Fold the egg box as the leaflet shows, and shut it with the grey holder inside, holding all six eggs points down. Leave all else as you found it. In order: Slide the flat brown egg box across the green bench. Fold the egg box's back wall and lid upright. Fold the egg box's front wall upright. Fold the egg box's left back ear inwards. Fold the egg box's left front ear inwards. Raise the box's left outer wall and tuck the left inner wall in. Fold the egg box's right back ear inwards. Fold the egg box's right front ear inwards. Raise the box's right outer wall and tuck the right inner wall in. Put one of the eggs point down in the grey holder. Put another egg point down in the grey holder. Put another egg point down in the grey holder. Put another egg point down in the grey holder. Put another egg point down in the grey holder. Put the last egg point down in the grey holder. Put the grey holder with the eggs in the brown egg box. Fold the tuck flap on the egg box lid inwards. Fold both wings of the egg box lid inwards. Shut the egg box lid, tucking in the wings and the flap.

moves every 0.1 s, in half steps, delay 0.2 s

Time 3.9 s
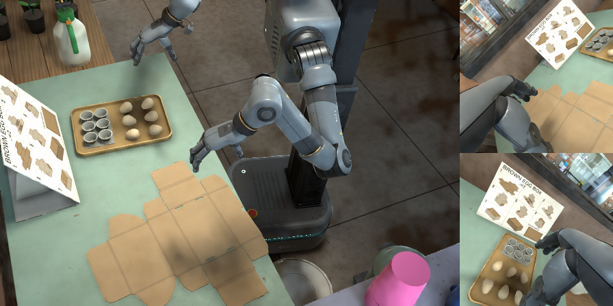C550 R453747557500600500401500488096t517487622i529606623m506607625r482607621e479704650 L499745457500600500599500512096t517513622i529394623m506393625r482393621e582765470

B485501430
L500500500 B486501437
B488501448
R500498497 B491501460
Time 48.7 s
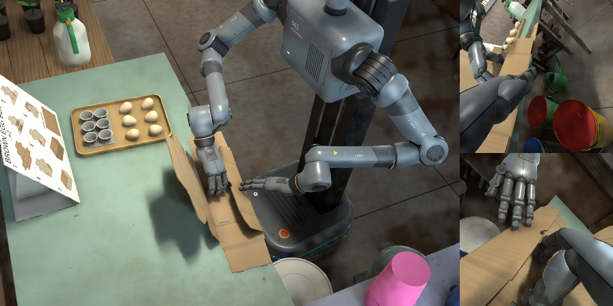C550 R503820491495600495544498410057t516510623i527583625m506583625r484584621e497771603 L547827475482596479582503443026t558397574i533362602m506347601r478356597e659771491

hold
Lm500502502
Li500501500m500501501
Li500497496
hold
Lm500502502
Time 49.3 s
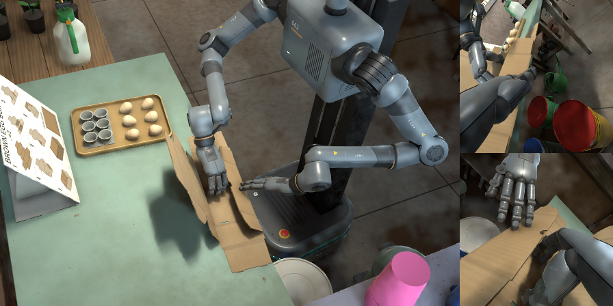C550 R503820491496600495544498410057t516510623i527583625m506583625r484584621e497771603 L547827475482596479582503443027t558397574i533361601m506347601r478356597e660771491

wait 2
Li500501500
Li500497496
Lr501504504
Lr501504504
Lm500501502r501504504
Li500501500
Lr501504505
Li500497496
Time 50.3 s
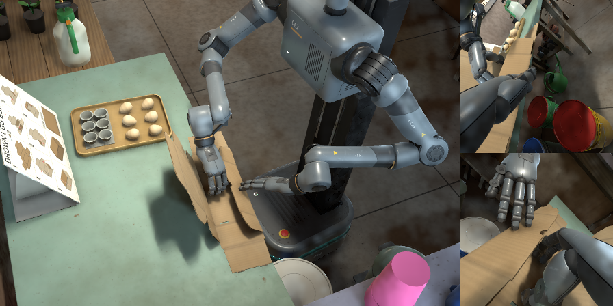C550 R503820491496600495544498410057t516510623i527583625m506583625r484584621e497771603 L547827475482596479582503443027t558397574i533360600m506347602r478356597e659771491

Lm500501501r501504505
hold
Lm500501500
hold
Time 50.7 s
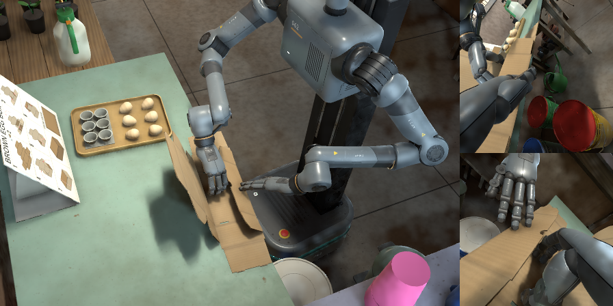C550 R503820491495600495544498410057t516509623i527583625m506583625r484584621e497771603 L547827475482596479582503443027t558397574i533361601m506347602r478356597e659771491

Lm500501500
Li500501500m500501501
Li500497496m500502502
hold
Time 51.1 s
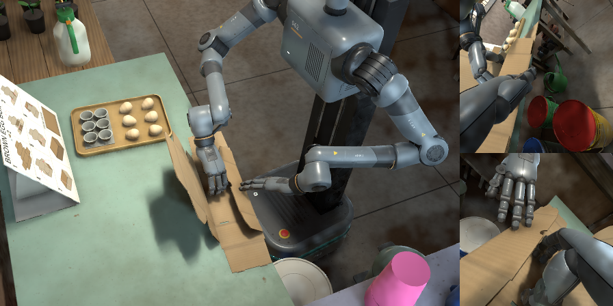C550 R503820491495600495544498410057t516509623i527583625m506583625r484584621e497771603 L547827475482596479582503443026t558397574i533362602m506347601r478356597e659771491

Lm500503503r501504504
Lm500501502r501504504
Lm500501502r501504504
Li500501500r501504504
Li500497496
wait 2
Lr501505505
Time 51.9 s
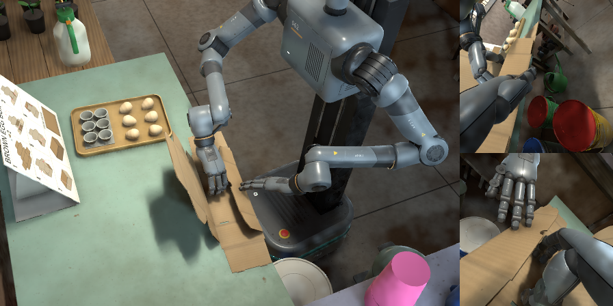C550 R503820491496600495544498410057t516510623i527583625m506583625r484584621e497771603 L547827475482596479582503443027t558397574i533361601m506347602r478356597e659771491

hold
Li500501500r501505506
Li500497496m500501501r501506506
Lr501505506
hold
Lr501505506
Li500501500r501504505
hold
Li500497496m500501500
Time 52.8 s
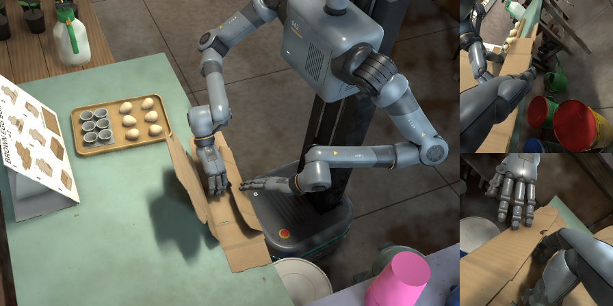C550 R503820491495600495544498410057t516510623i527583625m506583625r484584621e497771603 L547827475482596479582503443027t558397574i533360600m506348602r478356597e659771491

hold
Lr501505505
Lm500500501r501505505
Lm500499500r501504504
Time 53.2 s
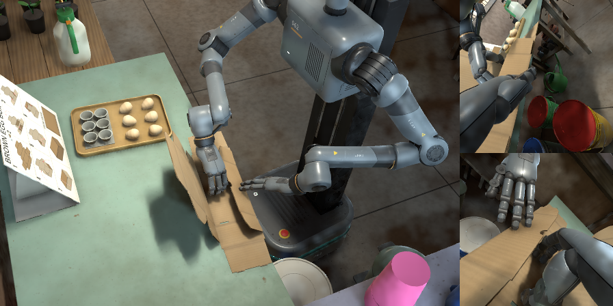C550 R503820491495600495544498410057t516510623i527583625m506583625r484584621e497771603 L547827475482596479582503443027t558397574i533360601m506348601r478356597e659771491

Lm500500501r501504504
Li500501500m500501501r501504504
Li500497496
hold
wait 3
